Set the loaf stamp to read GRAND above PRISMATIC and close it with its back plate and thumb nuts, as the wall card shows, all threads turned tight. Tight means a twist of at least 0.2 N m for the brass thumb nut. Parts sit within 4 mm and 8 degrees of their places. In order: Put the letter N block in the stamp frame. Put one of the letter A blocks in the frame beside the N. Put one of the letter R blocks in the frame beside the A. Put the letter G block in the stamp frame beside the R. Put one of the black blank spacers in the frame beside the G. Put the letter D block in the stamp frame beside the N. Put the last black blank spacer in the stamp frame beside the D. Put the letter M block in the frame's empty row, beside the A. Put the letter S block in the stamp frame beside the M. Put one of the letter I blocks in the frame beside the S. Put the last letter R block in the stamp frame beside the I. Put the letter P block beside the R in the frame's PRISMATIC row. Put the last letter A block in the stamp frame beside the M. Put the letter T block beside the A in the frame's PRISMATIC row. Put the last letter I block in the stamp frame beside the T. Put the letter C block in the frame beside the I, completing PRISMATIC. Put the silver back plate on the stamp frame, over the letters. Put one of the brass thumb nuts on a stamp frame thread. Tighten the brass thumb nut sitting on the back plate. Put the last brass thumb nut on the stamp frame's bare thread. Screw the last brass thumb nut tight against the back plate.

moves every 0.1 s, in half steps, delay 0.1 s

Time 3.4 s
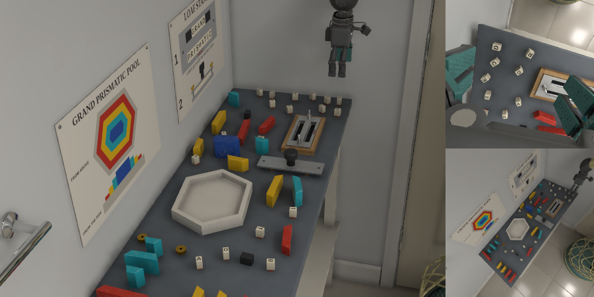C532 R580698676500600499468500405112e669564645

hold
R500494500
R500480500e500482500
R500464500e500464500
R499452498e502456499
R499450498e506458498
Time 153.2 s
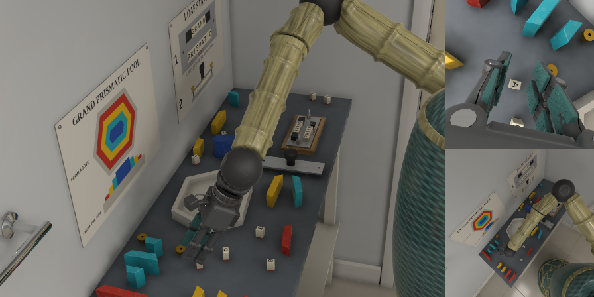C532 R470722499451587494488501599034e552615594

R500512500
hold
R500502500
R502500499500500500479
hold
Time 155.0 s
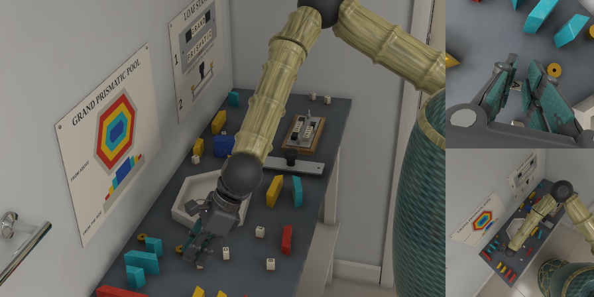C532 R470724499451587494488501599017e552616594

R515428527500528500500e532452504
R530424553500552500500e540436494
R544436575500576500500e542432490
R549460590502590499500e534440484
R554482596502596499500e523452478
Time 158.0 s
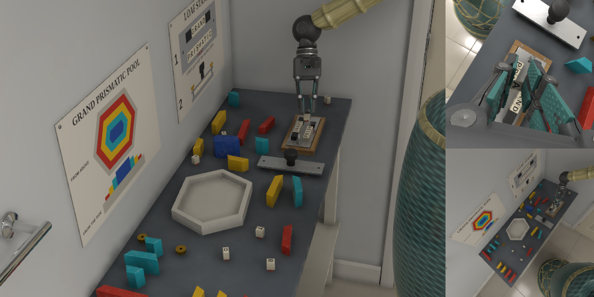C532 R551710637492586449401499514017e655599637

R506520516503518500500
R501506504
hold
hold
R500500497
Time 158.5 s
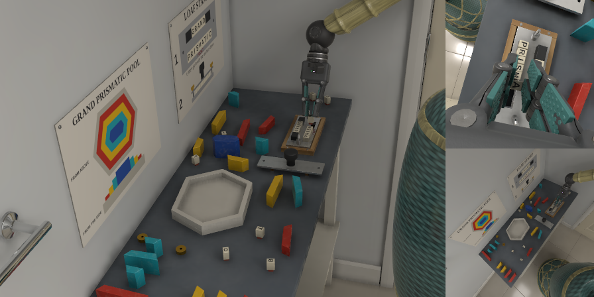C532 R553716642483587453405499533017e659600638

hold
R500504500
R500508500
R500510500
R500510500
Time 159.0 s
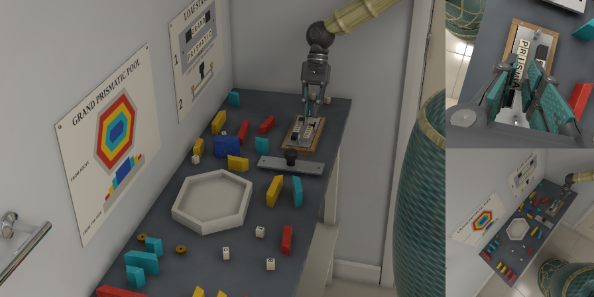C532 R553717642483587453405499532017e659600638

R499508498
R500508497
R499508496
R498508494
R498508494
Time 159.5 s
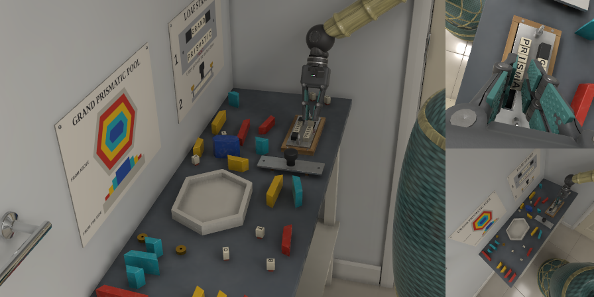C532 R553719642483587453405499532017e658601639

R499508496
R500508497
R500508497
R499510498
R499510498
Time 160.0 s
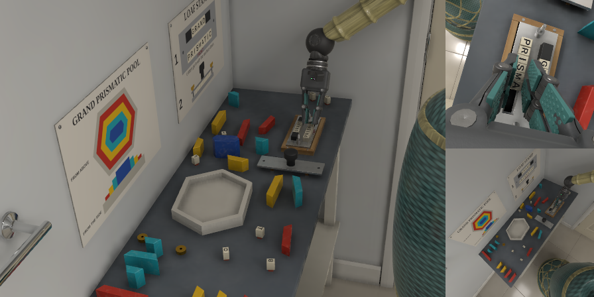C532 R553722641483587453405499532017e657602639

R500510500
R500508500
hold
R499504498
hold
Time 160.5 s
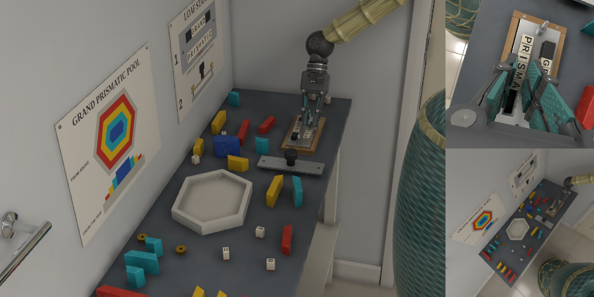C532 R553724642483587453405499532017e656603640

hold
R500500500
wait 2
R499500498
R499500498500500500510
R499500498500500500507
hold
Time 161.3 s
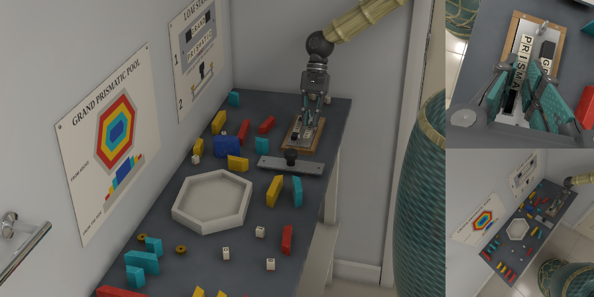C532 R553724642483587453405499532019e656603640

hold
R499496498
R500490497
R499476493500498500500
R494452484500490500500
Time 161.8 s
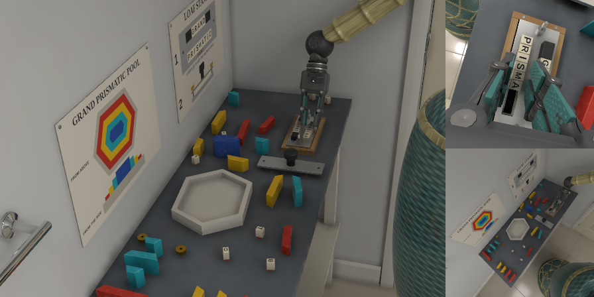C532 R553723641483586453405499532024e656602639

R487440464500474500510
R475450432500450500500e460484490
R463470402499428498500e425490493
R456488385499414498500e391492491
R454498376500408500500e378492484
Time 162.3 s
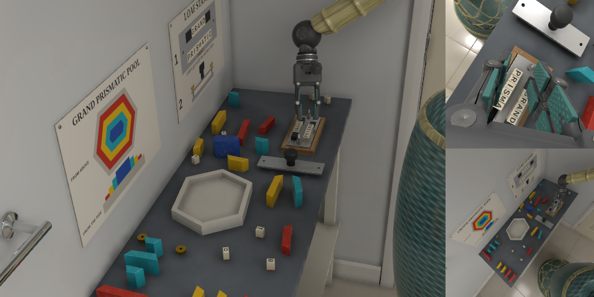C532 R548711627501586450400499497034e648597636

R454500373500406500500e370494475
R455500372499406498500e366494465
R455500375499406498500e367494454
R453500376500406500500e369494444
R453500376500408500500e373494433
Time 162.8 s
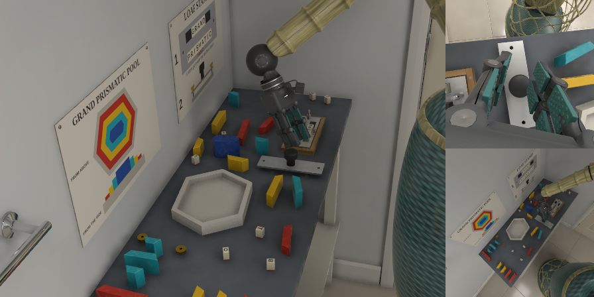C532 R536711593540586469440499420034e613595628

R453500376500408500500e379496425
R452500378498408501500e384498418
R452500378497408500500e391498412
R452500378500408500500e400500406
R451500376500408500500e410502406
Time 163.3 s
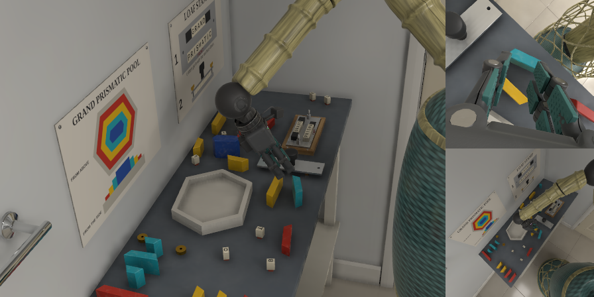C532 R523711559549587511525498403034e579593606

R450500379498410501500e422504407
R455506391498418501500e434506414
R466518415500434500500e447512432
R477526443498456501500e462514456
R488524474498478501500e480512480
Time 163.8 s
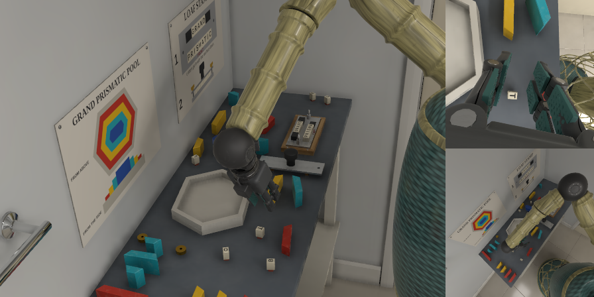C532 R511713529526587543586498450034e559595582

R495516494
hold
hold
hold
R501506502
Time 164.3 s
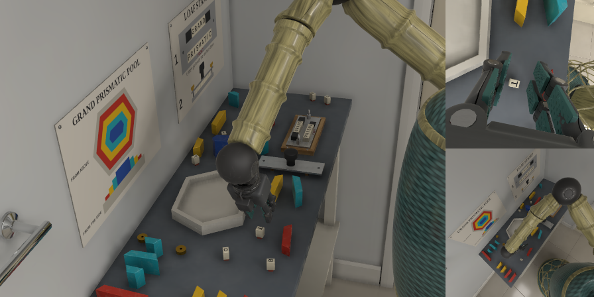C532 R509716525522587544591498458034e555597579

R501516502
R500530500
R500538500500498500500e483520499
R500532500e486520502
R501522502
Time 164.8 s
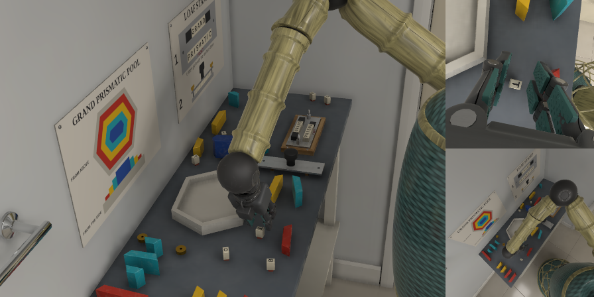C532 R509723525522587544591498459034e553600578

hold
hold
R502500499500500500478
hold
hold
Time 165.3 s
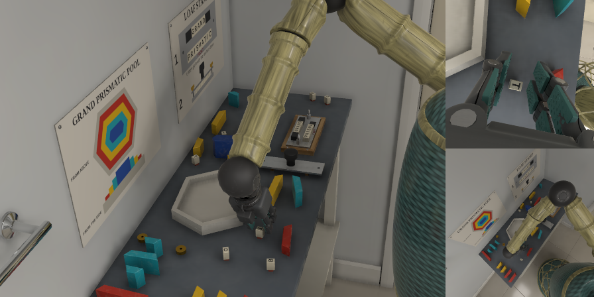C532 R509725525521587544591498459030e552602578

R499498498
hold
R500500500
hold
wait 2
R500492500
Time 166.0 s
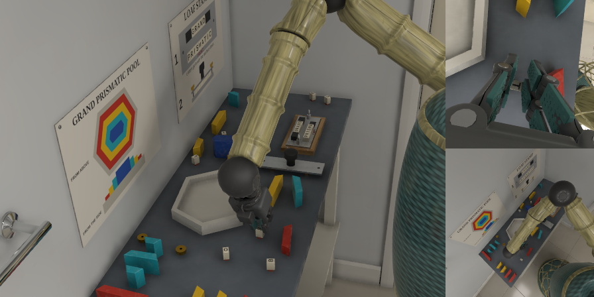C532 R509725525521587544591498459017e552602578

R501480502500502500500
R506454513500510500500
R513432531500524500500e544466533
R527426564500548500500e565464560
R539434596500568500500e579468579
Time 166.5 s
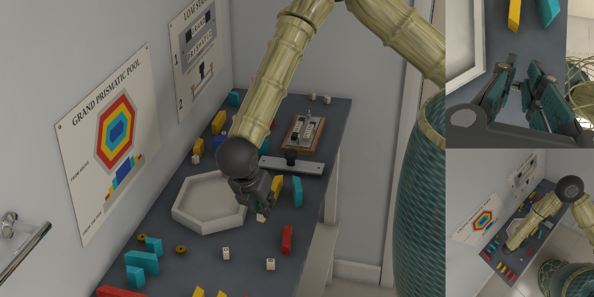C532 R511714530527587541585499447017e558596581

R546456614500582500500e586478590
R550478621500590497500e588490593
R549494624500592497500e591500593
R548500625502592499500e600502591
R549500624500592500500e606504586
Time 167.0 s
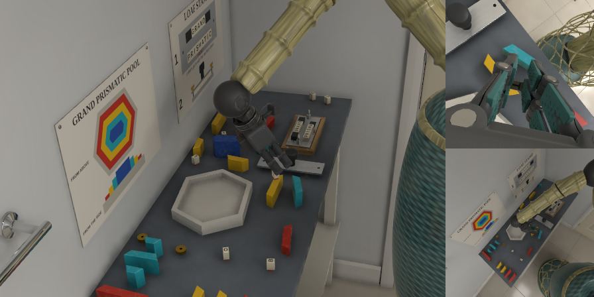C532 R524706562549587509522498402017e581591605

R548500623500592500500e613504579
R548500623502590499500e618506572
R548500623502590499500e622510564
R545498622500590500500e627510554
R545498622500590500500e626510544
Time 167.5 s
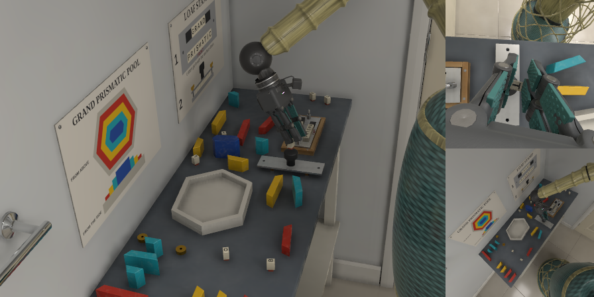C532 R537706596539586468439499421017e613593627

R545500622500588500500e625510534
R545502622502588499500e623510526
R544510624502590499500e615514519
R543522619503586500500e605516515
R537536603503574500500
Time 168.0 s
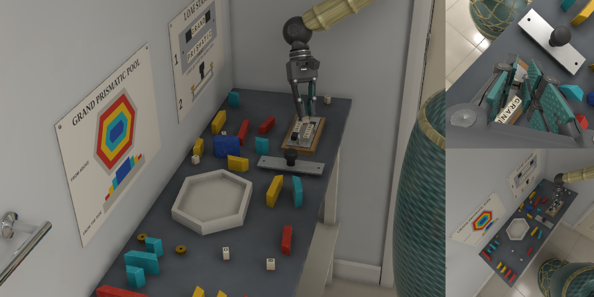C532 R549708630502586449400499495017e647597636

R527542580503558500500
R517534547502534499500
R506520519502516499500
hold
hold
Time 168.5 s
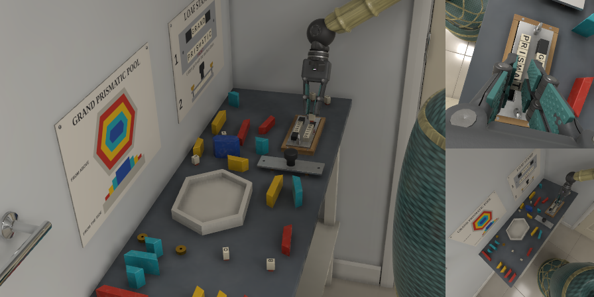C532 R554716646483586452406500533017e660601638

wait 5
R499498498
hold
hold
R499500498
hold
R499502498
R500504500
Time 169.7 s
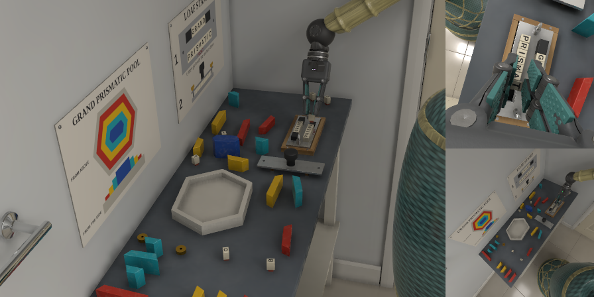C532 R554716645484586452405500532017e659600638

R500508500
R500510500
R499510498
R500510497
R500508497
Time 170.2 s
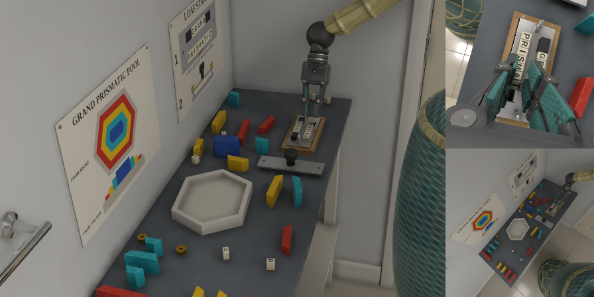C532 R554718645484586452405500532017e658601639

R499508496
R499508496
R499508496
R497508497
R497508497
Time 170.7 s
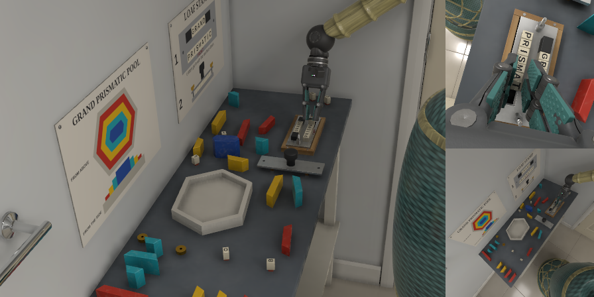C532 R554721645484586452405500532017e658602639

R499508498e505510506
R500510500e507512508
R500510500e501508504
R499510498e497504503
R499508498e498502501
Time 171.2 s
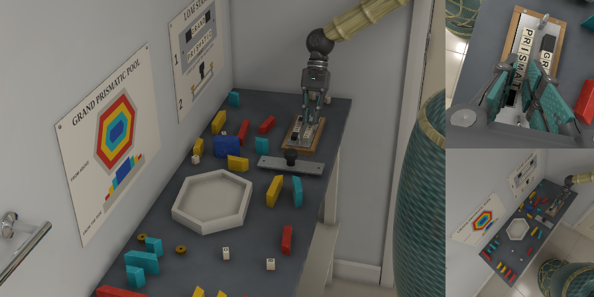C532 R554723645484586452405500532017e657604641

hold
hold
R500500500
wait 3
R499500498500500500510
R499500498500500500508
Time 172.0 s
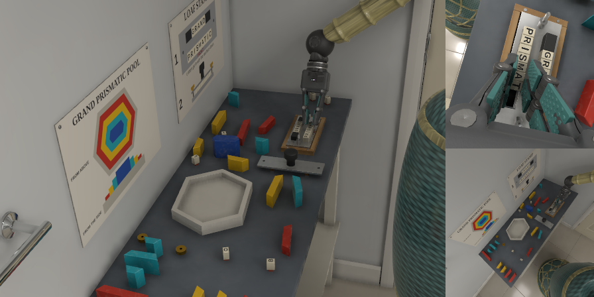C532 R554724644484586452405500532017e657604641

hold
hold
R500496500
R502488499
R496472498500502500500
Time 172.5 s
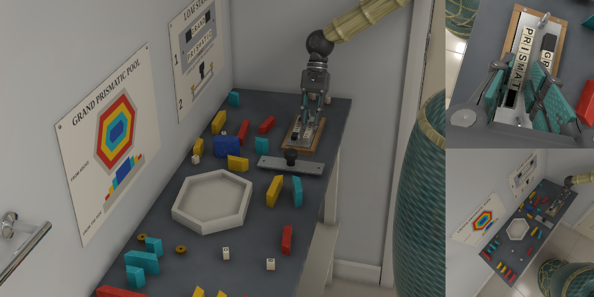C532 R554724644484586452405500532025e657604641

R482450497500508500500
R459440496500518500509
R423450493500534500500e467468481
R389470491500548500500e439470481
R370488491500558500500e414468477
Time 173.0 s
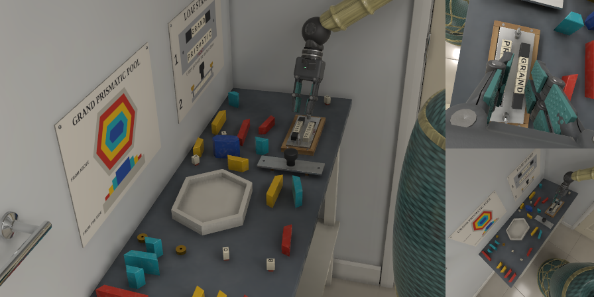C532 R545712644477586455411500546034e654598637

R362498490501562502500e399466469
R359500490501564502500e388466459
R360500491501564502500
R363500492501564502500
R375506490501560502500
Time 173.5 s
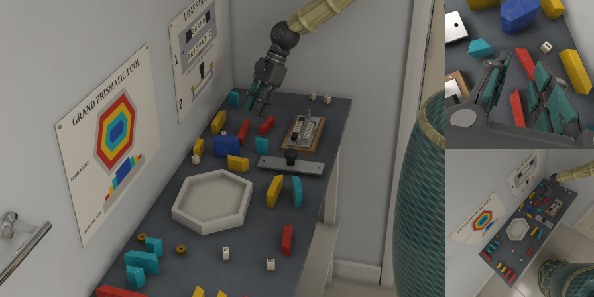C532 R508711642457587474450501586034e625589627

R400516492503548503500
R432526495503532503500
R466524500501516502500
R490518501501506502500
hold
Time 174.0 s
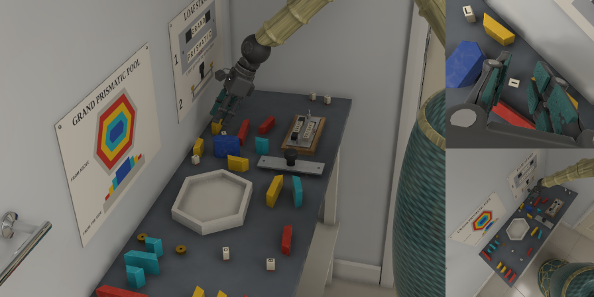C532 R485716640451587492485500599034e599586613

hold
hold
hold
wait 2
R500500500
R501500502
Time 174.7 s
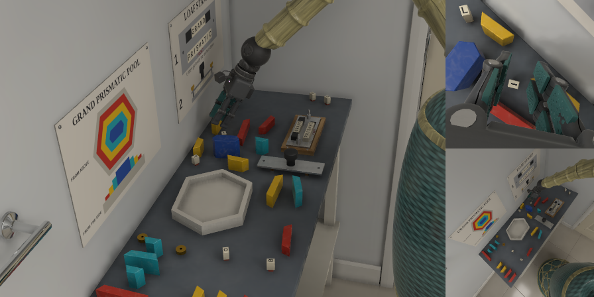C532 R484716640450586493485500599034e599586613

hold
hold
hold
R500506497
R500516497
R499530498
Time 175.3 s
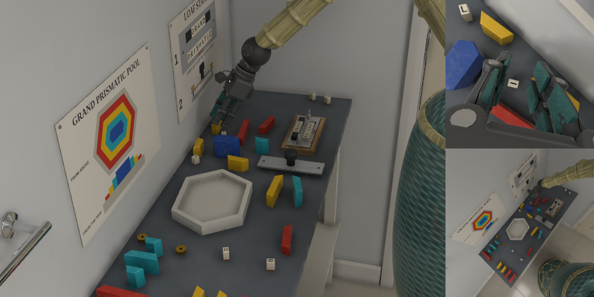C532 R485717640450587493485500599034e599587614

R500540500
R500534500
R500520500
R502508499
hold
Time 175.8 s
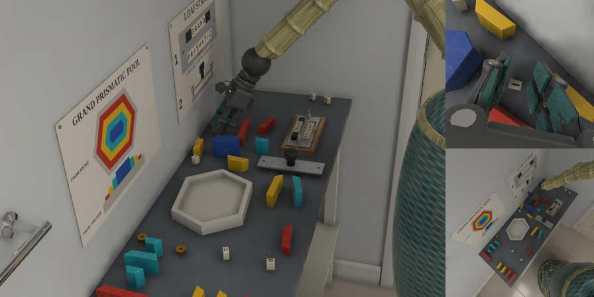C532 R485725640450587493485500599034e596591616

hold
R500500500500500500479
hold
hold
hold
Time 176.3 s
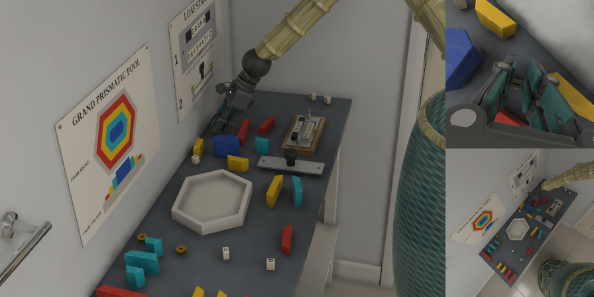C532 R485725640450587493485500599017e596591617

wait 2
R499492498
R500478500
R503452500e522478492
R513432499500496500500e537468491
R538424504500482500500e565468505
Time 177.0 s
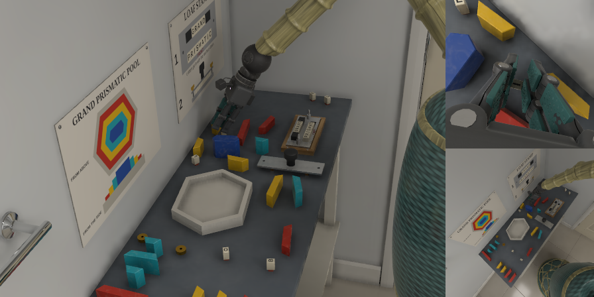C532 R485720640450586493485500599017e599589615

R568432508500468500500
R601458513497456500500
R624482514497444500500
R634496516499438498500
R636500517499438498500e622540555
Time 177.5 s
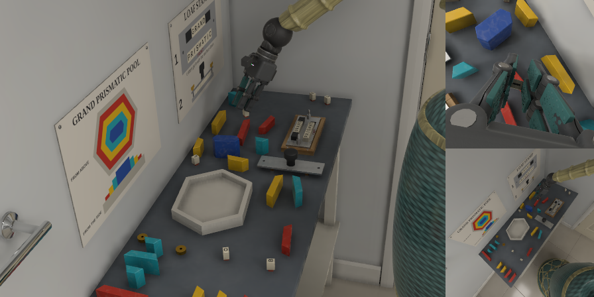C532 R506706643454586478455499589017e626586624

R635500515499438498500e614544546
R635502515500438497500e602542536
R629514515500442497500
R615526514499446496500
R583538510499460496500
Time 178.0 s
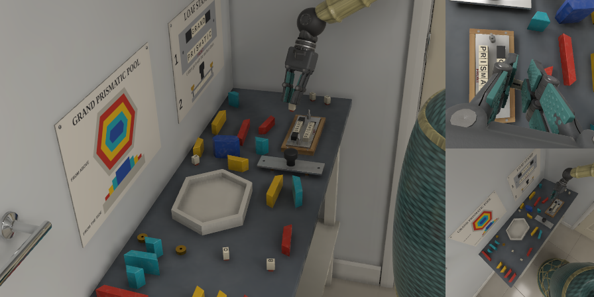C532 R542707647473586458414498551017e656596635

R551544506499476498500
R524536500499488498500
R508522501
R500508500
hold
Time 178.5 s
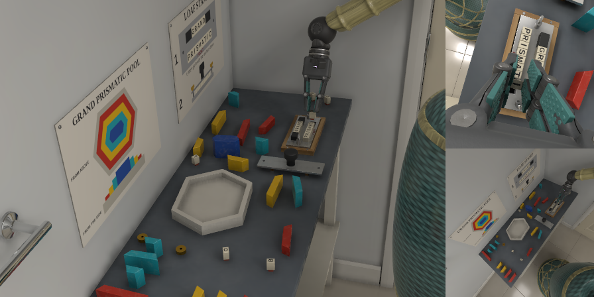C532 R555716649483586452405500533017e661602639

hold
hold
R499502498
R500506497e504506505
R500510497e502508506
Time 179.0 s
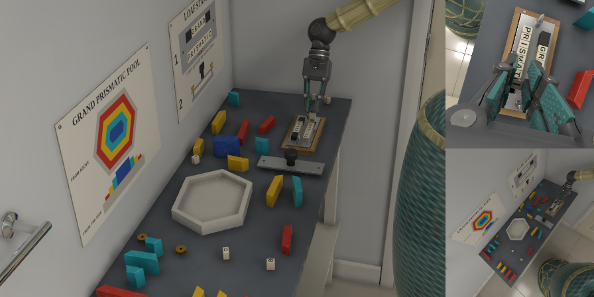C532 R555716649483586452405500533017e661602639

R500512500e500506506
R499512498e500504503
R499510498
R500508497
R499508496
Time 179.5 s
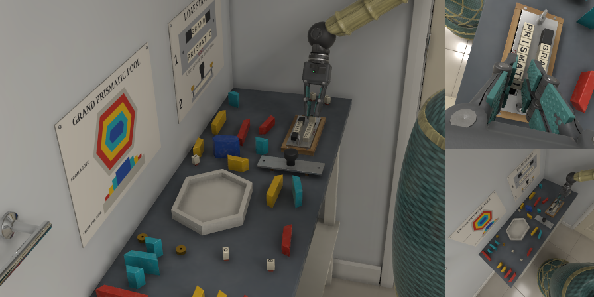C532 R555720649483586452405500533017e660604640

R499510496
R497510497
R499510498
R499510498
R500510500
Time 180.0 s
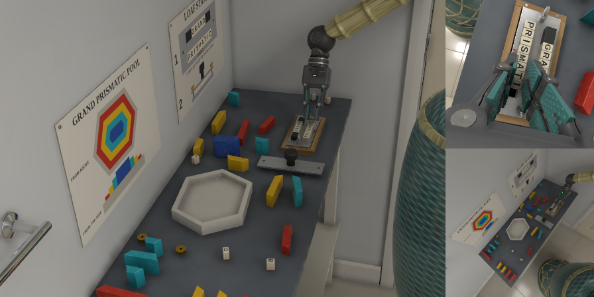C532 R555722648483586452405500533017e659605641

R500510500
R499508498
R499500498
hold
hold
hold
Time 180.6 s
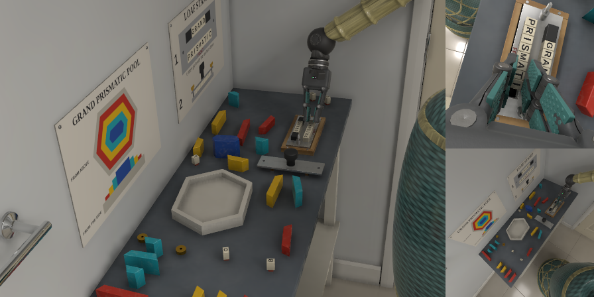C532 R555724648483586452405500533017e658605641

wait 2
R500500500500500500510
R500500497500500500507
hold
R499498498
hold
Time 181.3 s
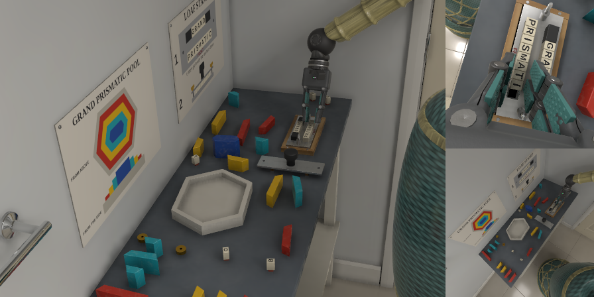C532 R555724648483586452405500533024e658606641

R500492500
R500484500
R501466502501494502500
R504444507501486502510
R510442521500466500500
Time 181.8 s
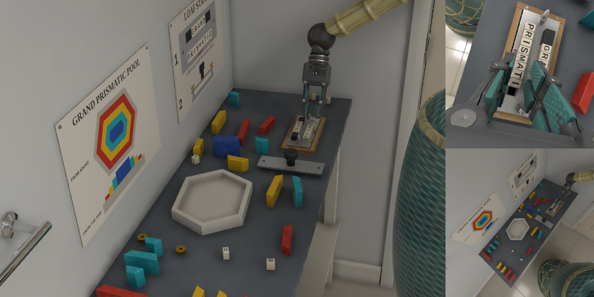C532 R556718649484586452404499530024e659604640

R517460535500440497500e474512509
R525482550500420497500
R528496560499410498500
R528500560500406500500e441524514
R530500559502402499500e448520511
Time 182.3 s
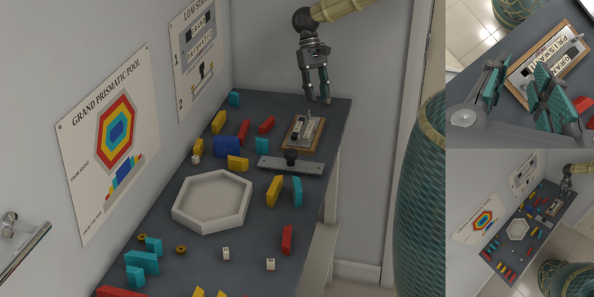C532 R562711661516586452406498466034e652606642

R531500560502402499500e457512505
R528500563502402499500e467506502
R529500564502402499500e482502500
R528500563502402499500e499498498
R528500563502404499500e514494498
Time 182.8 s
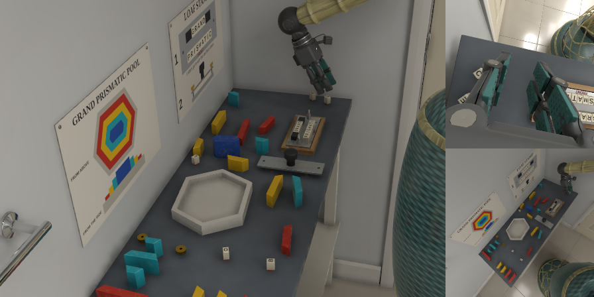C532 R570711678546587483470498405034e643609644

R528502563502406499500e531494499
R523510554502418499500e535500501
R517522541503436500500e534506502
R509526526503458500500e522508504
R504522510503480500500e510508505
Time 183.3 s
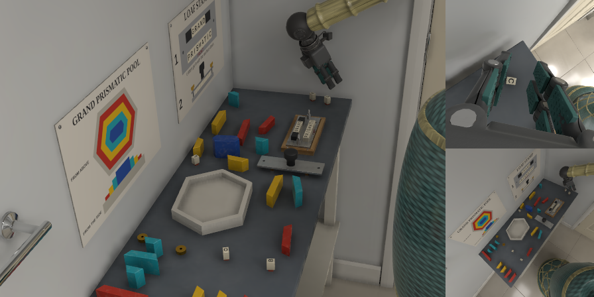C532 R576714693545587519541499409034e650609644

R498514501
R499506498500498500500
hold
hold
hold
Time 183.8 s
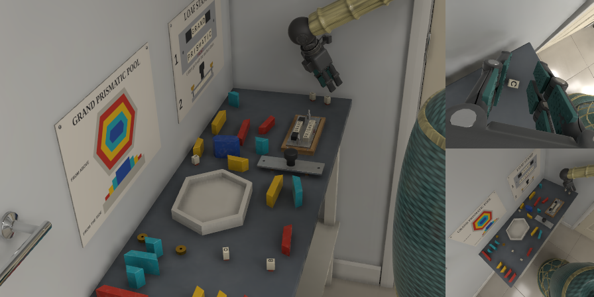C532 R576717693544587522546499411034e651611644

R500506500
R502514499500498500500
R502528499
R500538500500498500500
R499534498
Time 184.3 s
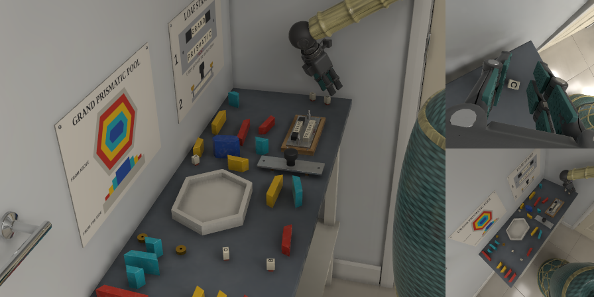C532 R576721693544587522547499412034e651612645

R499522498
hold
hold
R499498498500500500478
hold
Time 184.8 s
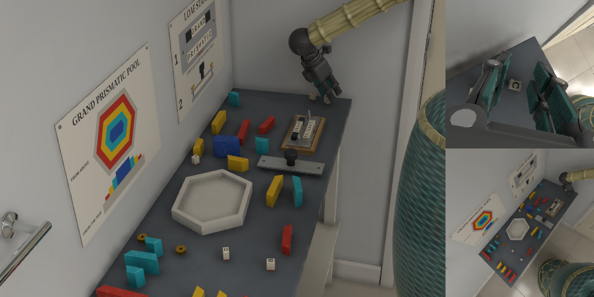C532 R576725693544587522547499412034e649613646

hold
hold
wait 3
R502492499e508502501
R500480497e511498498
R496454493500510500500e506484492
